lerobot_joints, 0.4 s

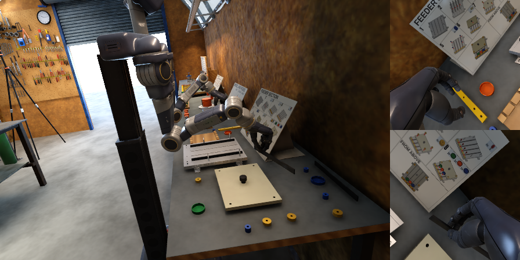R joints -57 14 74 108 6 -79 -36, 466 -209 102, 3 -3 -100, 96 26 2, 0, tips 15 39 124, 23 53 125, 7 53 125, -10 42 56, -22 42 51. L joints 79 16 -43 109 40 -95 -42, 399 348 143, 0 0 -100, -94 35 0, 31, tips 15 -23 125, 24 -69 125, 6 -70 126, -10 -41 66, -22 -39 60. Torso joints 714. Base. Camera 190 -1044 519, 1 94 -33, 99 -6 -14
{"right_j1.pos": -57.5, "right_j2.pos": 13.9, "right_j3.pos": 74.1, "right_j4.pos": 107.8, "right_j5.pos": 6.3, "right_j6.pos": -78.5, "right_j7.pos": -35.5, "right_grip.pos": 0, "right_thumb_x.pos": 15.2, "right_thumb_y.pos": 38.9, "right_thumb_z.pos": 123.9, "right_index_x.pos": 23.2, "right_index_y.pos": 53.1, "right_index_z.pos": 124.9, "right_middle_x.pos": 7.0, "right_middle_y.pos": 53.0, "right_middle_z.pos": 125.0, "right_ring_x.pos": -9.7, "right_ring_y.pos": 42.0, "right_ring_z.pos": 55.9, "right_little_x.pos": -21.9, "right_little_y.pos": 41.6, "right_little_z.pos": 50.7, "left_j1.pos": 78.7, "left_j2.pos": 15.7, "left_j3.pos": -43.0, "left_j4.pos": 109.4, "left_j5.pos": 40.3, "left_j6.pos": -94.5, "left_j7.pos": -42.4, "left_grip.pos": 33, "left_thumb_x.pos": 14.7, "left_thumb_y.pos": -23.4, "left_thumb_z.pos": 124.6, "left_index_x.pos": 24.0, "left_index_y.pos": -69.3, "left_index_z.pos": 125.4, "left_middle_x.pos": 5.9, "left_middle_y.pos": -70.0, "left_middle_z.pos": 125.6, "left_ring_x.pos": -10.1, "left_ring_y.pos": -40.5, "left_ring_z.pos": 66.1, "left_little_x.pos": -21.6, "left_little_y.pos": -39.5, "left_little_z.pos": 59.5, "t1.pos": 714.2, "forward.pos": 0.0, "left.pos": 0.0, "turn_left.pos": 0.0}

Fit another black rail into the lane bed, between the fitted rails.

{"right_j1.pos": -71.6, "right_j2.pos": -10.1, "right_j3.pos": 68.0, "right_j4.pos": 116.9, "right_j5.pos": 23.8, "right_j6.pos": -76.7, "right_j7.pos": -24.9, "right_grip.pos": 0, "right_thumb_x.pos": 16.7, "right_thumb_y.pos": 52.8, "right_thumb_z.pos": 118.5, "right_index_x.pos": 21.6, "right_index_y.pos": 45.7, "right_index_z.pos": 122.1, "right_middle_x.pos": 5.7, "right_middle_y.pos": 45.9, "right_middle_z.pos": 121.5, "right_ring_x.pos": -9.9, "right_ring_y.pos": 42.1, "right_ring_z.pos": 55.7, "right_little_x.pos": -21.6, "right_little_y.pos": 41.7, "right_little_z.pos": 50.6, "left_j1.pos": 78.7, "left_j2.pos": 15.7, "left_j3.pos": -43.0, "left_j4.pos": 109.3, "left_j5.pos": 40.3, "left_j6.pos": -94.4, "left_j7.pos": -42.3, "left_grip.pos": 33, "left_thumb_x.pos": 14.5, "left_thumb_y.pos": -23.5, "left_thumb_z.pos": 124.6, "left_index_x.pos": 24.0, "left_index_y.pos": -69.4, "left_index_z.pos": 125.3, "left_middle_x.pos": 5.8, "left_middle_y.pos": -70.1, "left_middle_z.pos": 125.5, "left_ring_x.pos": -10.1, "left_ring_y.pos": -40.6, "left_ring_z.pos": 65.9, "left_little_x.pos": -21.2, "left_little_y.pos": -39.5, "left_little_z.pos": 59.3, "t1.pos": 714.3, "forward.pos": 0.1, "left.pos": 0.0, "turn_left.pos": 0.0}
